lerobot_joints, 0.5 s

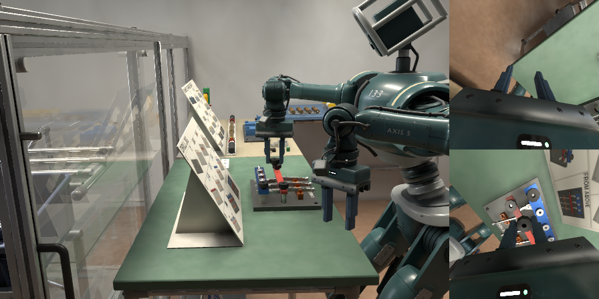R joints 95 23 -86 108 -84 94 7, 388 -35 146, 0 1 -100, 98 -21 0, 30. L joints 77 97 -70 128 96 -95 -110, 298 403 134, 0 0 -100, 63 -78 0, 46. Torso joints 377. Base. Camera 505 1224 493, 3 -97 -24, -100 -2 -4
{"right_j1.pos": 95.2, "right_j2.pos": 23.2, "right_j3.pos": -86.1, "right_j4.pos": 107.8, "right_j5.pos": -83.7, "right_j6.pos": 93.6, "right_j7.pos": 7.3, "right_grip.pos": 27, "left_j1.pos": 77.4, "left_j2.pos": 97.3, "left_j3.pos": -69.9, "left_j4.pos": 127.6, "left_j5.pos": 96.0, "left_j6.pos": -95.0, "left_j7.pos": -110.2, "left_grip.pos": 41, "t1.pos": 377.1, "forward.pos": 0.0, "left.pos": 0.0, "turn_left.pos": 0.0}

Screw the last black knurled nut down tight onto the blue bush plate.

{"right_j1.pos": 94.5, "right_j2.pos": 43.6, "right_j3.pos": -84.5, "right_j4.pos": 111.7, "right_j5.pos": -83.7, "right_j6.pos": 96.6, "right_j7.pos": -21.8, "right_grip.pos": 0, "left_j1.pos": 77.4, "left_j2.pos": 97.3, "left_j3.pos": -69.9, "left_j4.pos": 127.7, "left_j5.pos": 96.0, "left_j6.pos": -95.0, "left_j7.pos": -110.1, "left_grip.pos": 41, "t1.pos": 377.3, "forward.pos": 0.0, "left.pos": -0.1, "turn_left.pos": 0.0}
